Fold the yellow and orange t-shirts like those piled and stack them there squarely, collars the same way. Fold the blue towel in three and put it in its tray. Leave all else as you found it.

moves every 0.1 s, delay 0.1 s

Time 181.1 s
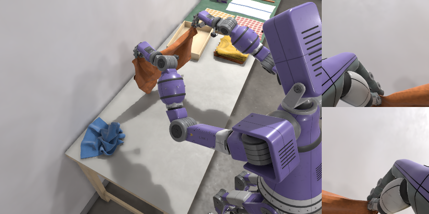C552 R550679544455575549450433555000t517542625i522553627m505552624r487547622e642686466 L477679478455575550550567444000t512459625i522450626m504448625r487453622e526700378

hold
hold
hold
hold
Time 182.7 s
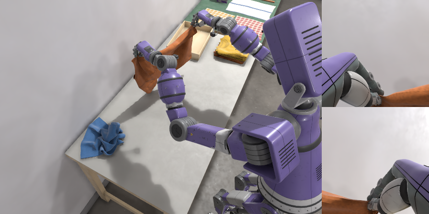C552 R550679544455574550450433555000t517542625i522553627m505552624r487547622e641686466 L476679478455574550549567445000t512459625i522450626m504448625r487453622e526700378

hold
hold
hold
R500504501 L499503500
R500508503 L497507501
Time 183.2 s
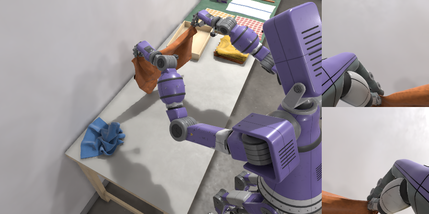C552 R550679544455574550450433555000t517542625i522553627m505552624r487547622e641686466 L476679478455574550549567445000t512459625i522450626m504448625r487453622e526700378

R500513504499500500500 L496513501499500499500
R501516504 L496517501
R501519503 L497520499
R501520502500500499500 L498520498
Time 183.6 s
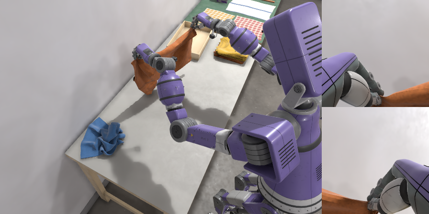C552 R550685545455575549450434556000t517542625i522553627m505552624r487547622e641688465 L475685478456575549550566444000t512459625i522450626m504448625r487453622e526702377

R502519500499500499500e504505499 L500518497499500499500
R503517497498500499500 L503518495498500498500
R507517492498500498500 L507516491e500510489
R510516488 L510516488499500499500
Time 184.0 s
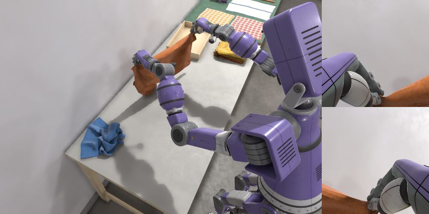C552 R551693545457576548449436557000t517542625i522553627m505552624r487547622e644691465 L475693476457577548551564443000t512459625i522450626m504448625r487453622e527706374

R513515486499500499500 L513515487498500499500
R514515486498500499500 L513514486498500498500
R513515487498500498500 L513515487498500498500
R511515488498500498500 L511516488498500498500
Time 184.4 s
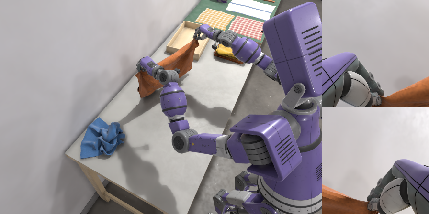C552 R557700539458578546448438558000t517542625i522553627m505552624r487547622e651698463 L481700470459578546552562441000t512459625i522450626m504448625r487453622e529712368

R510515488 L510515488
R511516488498500498500 L511516488498500499500
R511515488498500498500 L511515489498500498500
R511515489498500499500 L510515489498500498500
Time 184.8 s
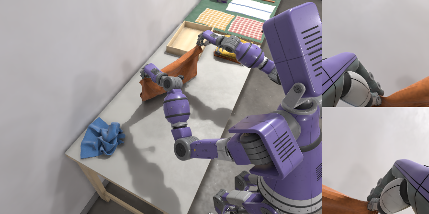C552 R562707533460581544446441560000t517542625i522553627m505552624r487547622e657702460 L486707465460580544553560440000t512459625i522450626m504448625r487453622e531717363

R510516489498500498500 L510516488498500498500
R510515489 L511515488498500498500
R510515488498500499500 L511515489
R511516488498500498500 L511515489498500499500
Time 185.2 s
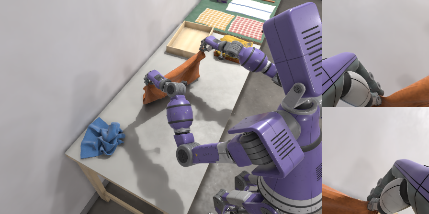C552 R567714527462583542445444562000t517542625i522553627m505552624r487547622e663706458 L491714459463583542555556438000t512459625i522450626m504448625r487453622e534721357

R511515488498500498500 L510515488498500498500
R510514489498500498500 L510515488498500498500
R510515488e514503496 L511516488498500498500e504507486
R511515488499500499500e515503495 L511515489e503506486
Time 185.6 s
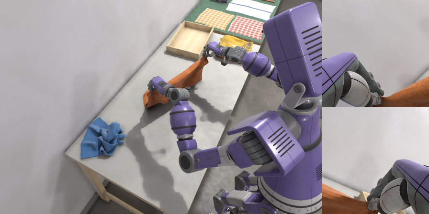C552 R571720523464584540444446563000t517542625i522553627m505552624r487547622e669708455 L495720455464584540556554437000t512459625i522450626m504448625r487453622e536725351

R511515488498500498500e513505494 L511515489498500499500e505506487
R510514490 L510513489498500498500
R506508494499500499500 L505508493
R502503498
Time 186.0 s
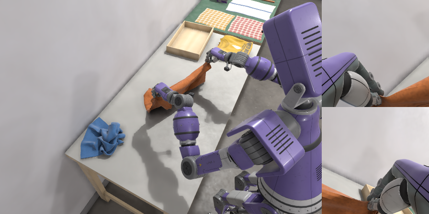C552 R575726518466586539443449564000t517542625i522553627m505552624r487547622e673710452 L499726450466586538557551436000t512459625i522450626m504448626r487453622e538727347

L500500500
hold
hold
R505506495499500499500 L505507495499500500500
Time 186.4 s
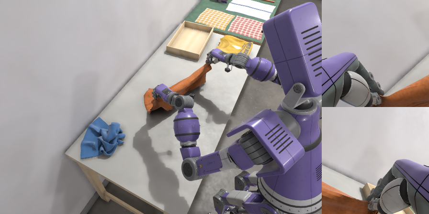C552 R575727518466586538443449564000t517542625i522553627m505552624r487547622e673710453 L499726450466586538557551436000t512459625i522450626m504448626r487453622e538727347

R509513490498500499500 L509513490499500499500
R511515488498500499500 L511515488499500499500
R511515488499500499500 L511514488498500499500
R511515488499500498500 L511515488498500498500
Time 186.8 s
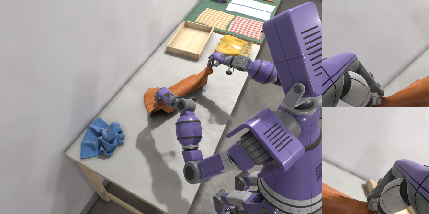C552 R579732514467587536442451565000t517542625i522553627m505552624r487547622e678712449 L503732446467587537558549435000t512459625i522450626m504448626r487453622e541730341

R511515488498500498500 L511516488
R511515487 L511515488499500499500
R511515488499500499500 L511515488498500499500
R510515488499500499500 L510515488498500499500
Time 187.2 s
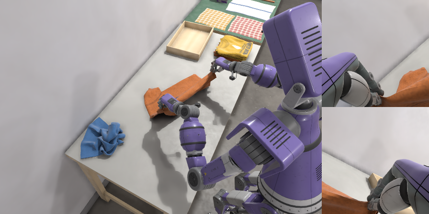C552 R585739507469589535441454566000t517542625i522553627m505552624r487547622e683714445 L509739440469589534559546434000t512459625i522450626m504448626r487453622e545732335

R510515488498500498500 L510515488499500499500
R511515489 L511515488499500499500
R511515489499500499500 L511515489499500498500
R511517488498500499500 L511516489498500498500
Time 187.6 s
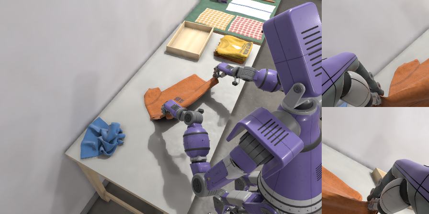C552 R589745503471590533440456567000t517542625i522553627m505552624r487547622e688715441 L513745435471590533560544433000t512459625i522450626m504448626r487453622e549733329

R510516489 L510516489
R510516489499500499500 L510516489499500499500
R510517489 L510517489499500499500e507500486
R510516489499500499500 L510516488
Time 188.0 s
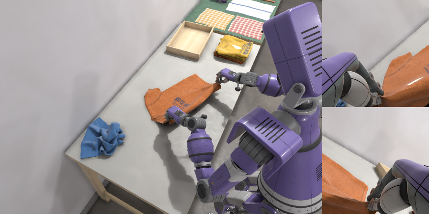C552 R593752498472591531440458568000t517542625i522553627m505552624r487547622e692716437 L517752430472591531561542432000t512459625i522450626m504448626r487453622e553734324

R510516488499500499500e509500492 L510516488499500499500
R511515488499500498500 L511515488499500499500
R511514488 L511514488499500499500
R512514487499500499500 L512514487499500499500
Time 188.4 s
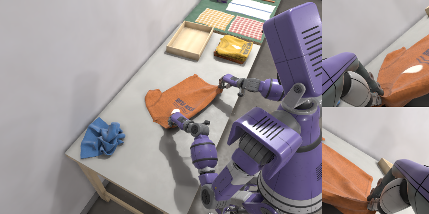C552 R598759493474592530439460568000t517542625i522553627m505552624r487547622e696717433 L522759425473592530561540432000t512459625i522450626m504448626r487453622e558734318

R511513487498500499500 L511513488499500499500
R511512489 L511512488499500499500
R510511490499500499500 L510510489499500499500
R508508491 L508508492499500499500
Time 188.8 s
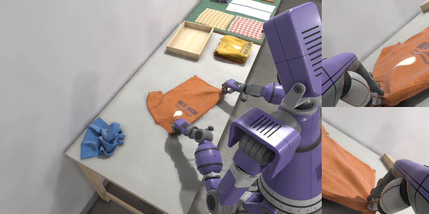C552 R603764487475592528438462569000t517542625i522553627m505552624r487547622e699717428 L527764419475592529561538431000t512459625i522450626m504448626r487453622e562734313

R505505494 L505505495
L502503497
hold
hold
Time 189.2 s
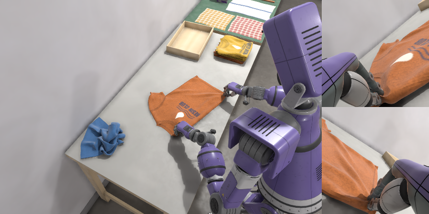C552 R604766485475593528438462569000t517542625i522553627m505552624r487547622e700717426 L528766417475593528562538431000t512459625i522450626m504448626r487453622e563734311

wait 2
Rt504539477i496474487m500491495r500503500 Lt508460476i496524487m501511493r500497500
Rt501516491i498492496m499504499r500508500 Lt505482491i498506496m500498498r500491500
Rt499487499i499514499m499518501r499524500 Lt503511499i499484500m501486499r498473502
Rt499476500i499521499m499517501r499525500 Lt503523500i499477500m501482500r499475500
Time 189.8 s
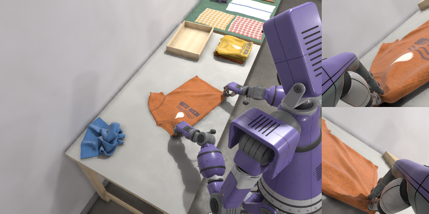C552 R604766485475593528438462569000t516542623i521556626m504558624r487556622e700717427 L528766417475593528562537431000t512459623i521445626m504443624r487442623e563734311

Rt499472501i499522498m499519501r500518500 Lt503527501i499477499m501480500r501482499
Rt499484500i500512499m500509500r501509499 Lt501517501m500488501
Rt500495500i500503500 Lt500505500i500496499m500495500
Rt500501500 Li501501500
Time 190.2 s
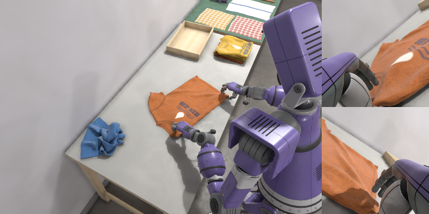C552 R604766485475593528438462569043t515517624i521576625m504575625r488576621e700717427 L528766417475593528562537431044t515483624i521423625m504424625r488424622e563734311

hold
Lt500499500
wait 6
R500497500499500499500 L500497500499500499500
R500492500498500498500 L500492500498500498500
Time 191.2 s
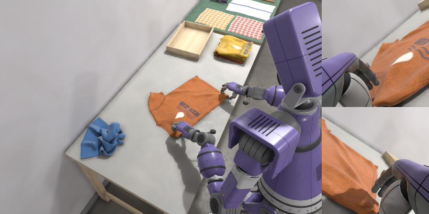C552 R604766485476593528438463569042t515519624i521575625m504575625r488576621e700717427 L528766417476593527562537431042t515482624i521425625m504424625r488424622e563734312

R499485501496500497500 L499485501496500497500
R499478502494500495500 L499478502494500495500
R498478502493500493500 L498478503493500494500e479499516
R496481504493500494500 L496481505493500494500
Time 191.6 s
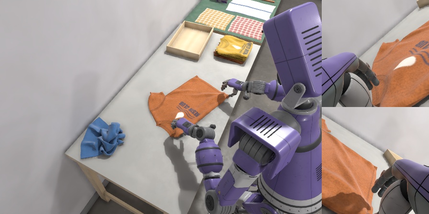C552 R604758486482596521436473572042t515519624i521575625m504575625r488576621e700711435 L528758418482596520564527428042t515482624i521425625m504424625r488424622e557733316

R495489503495500496500 L496488504495500495500
R497495502498500498500 L498494502
hold
hold
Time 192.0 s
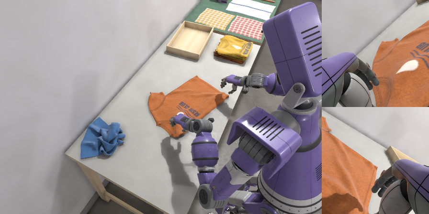C552 R603755486486598516435479573042t515519624i521575625m504575625r488576621e698709439 L527755419486598516565521427042t515482624i521425625m504424625r488424622e553733320

hold
R491496509498500499500 L491496510498500499500
R481492518497500497500 L482493520497500497500
R475492524496500496500 L476492527496501497500
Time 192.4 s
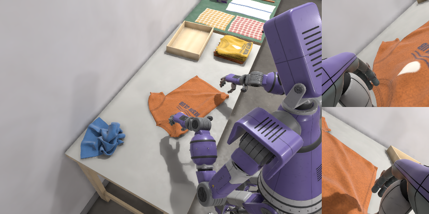C552 R600753490488598514435481574042t515519624i521575625m504575625r488576621e693710442 L524753422488598514565518427042t515482624i521425625m504424625r488424622e550733326

R472494525496500496500 L474494529496501497500
R473495524496501497500 L475496527496500496500
R475497523497501497500 L476497526497500496500
R478500522497500497500 L478500524497500497500
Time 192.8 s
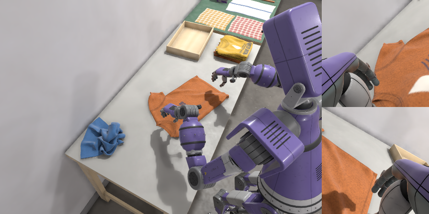C552 R588752500493599508434490575042t515519624i521575625m504575625r488576621e677712450 L513751435493600507566510425042t515482624i521425625m504424625r488424622e543730342

R479503522497500498500 L480503523497500498500
R480507521497500498500 L481507522497500498500
R481509520498500498500 L482509521498500498500
R482511519498500498500 L482511519498500498500
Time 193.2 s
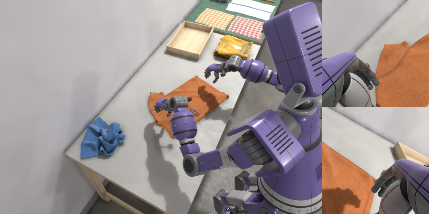C552 R580754510497600503434496575042t515519624i521575625m504575625r488576621e663711454 L505754444497600503566504425042t515482624i521425625m504424625r488424622e539726354

R484512518498500498500 L484512517498500498500
R488510514499500498500 L488510513499500498500
R492506509 L492506509499500499500
R496503503500500500500 L497503504
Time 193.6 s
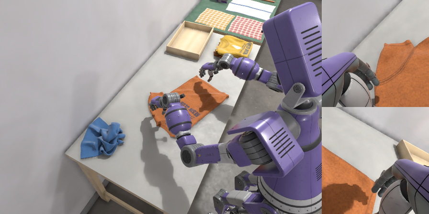C552 R574759516500600500434500575042t515519624i521575625m504575625r488576621e653709456 L499758450500600500566499425042t515482624i521425625m504424625r488424622e537723361

hold
R500500500
hold
L499500500
R500502500 L499502500
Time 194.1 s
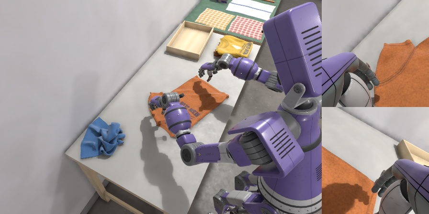C552 R574759516500600500434500575042t515519624i521575625m504575625r488576621e652709456 L499759450500600500566500425042t515482624i521425625m504424625r488424622e537723361

R500506500 L500505500
R500510500 L501510500
R501512500 L500513499
R501515500 L500515499
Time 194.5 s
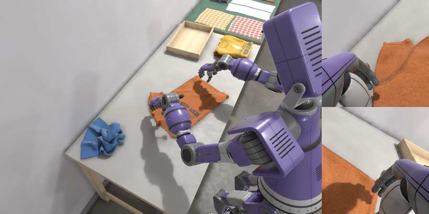C552 R574762516500600500434500575042t515519624i521575625m504575625r488576621e652710455 L499762450500600500566500425042t515482624i521425625m504424625r488424622e538723361

R501516499 L501516499
R501515499 L501515500
R500514499 L500514500
R500510500 L500510500
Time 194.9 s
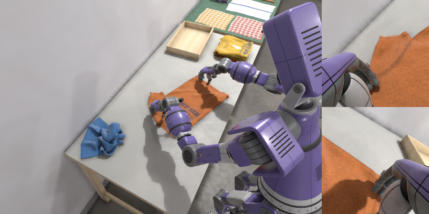C552 R574768516500600500434500575042t515519624i521575625m504575625r488576621e650711453 L499768450500600500566500425042t515482624i521425625m504424625r488424622e540724361

R500507500 L501507500
hold
R500502500 L500502499
Li499500501m500500501
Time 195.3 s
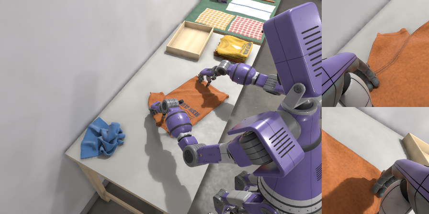C552 R574770516499600500434499575042t515519624i521575625m504575625r488576621e650712453 L499770450500600500566500425042t515481624i521425625m504424625r488424622e540725361

Rt500500501 L500502500
Rt500502501i500497500m500498501r500498500 Lt500498500i500501500m500502500r500503500
Rt500504500i500495500m500496500r500496500 Lt500496500i500506500m500505500r500505500
Rt500505500i500495500m500495500r500496500
Rt500506500i500495500m500495500r500496500 Lt500496500m500505500r500505500
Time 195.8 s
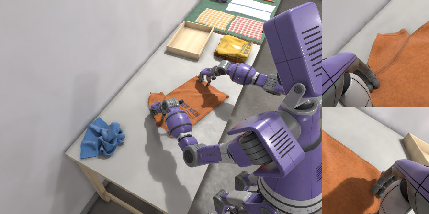C552 R574770516499600500434500575036t515521625i521571625m504572625r488573621e650712453 L499770450500600500566500425036t515479624i521429626m504429625r488428622e540725361

Ri500495500m500495500r500496500 Lt500496500i500506500m500505500r500505500
Rt500505500i500495500m500495500r500496500 Li500506500m500505500r500505500
Rt500506500i500495500m500495500r500496500 Lt500496500i500506500m500505500r500505500
Rt500506500i500495500m500495500r500496500 Lt500496500i500506500m500505500r500505500
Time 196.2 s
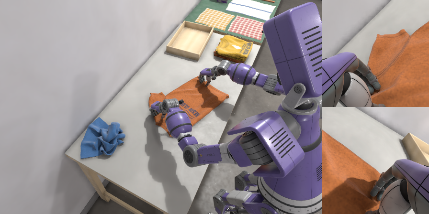C552 R574770516500600500434500575025t515525625i521566626m504565625r488568621e650712453 L500770450500600500566500425026t515476624i521435626m504434625r488434622e540725361

Rt500506500i500494500m500495500r500496500 Lt500496500i500506500m500505500r500505500
Rt500506500i500494500m500495500r500496500 Lt500495500i500506500m500505500r500505500
Rt500506499i500494499m500495500r500496500 Lt500495500i500506500m500505500r500505500
Rt500507499i500494499m500495500r500496500 Lt500495500i500506500m500505500r500505500
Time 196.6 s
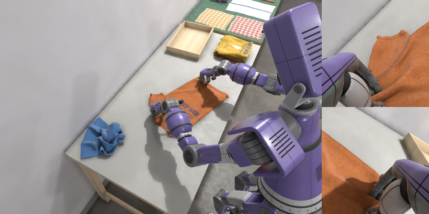C552 R574770516499600500434500575013t515531625i521559626m504559625r488563621e650712453 L500770450500600500566500425015t515471624i521442626m504441625r488441622e540725361

Rt500506500i500494500m500495500r500496500 Lt500495500i500507500m500505500r500505500
Rm500495500r500496500 Lt500495500i500507499m500505500r500505500
Rt500505500i500495500m500495500r500496500 Lt500495500i500507498m500505500r500505500
Rt500507499i500493499m500495500r500496500 Lt500494500i500506498m500505500r500505500
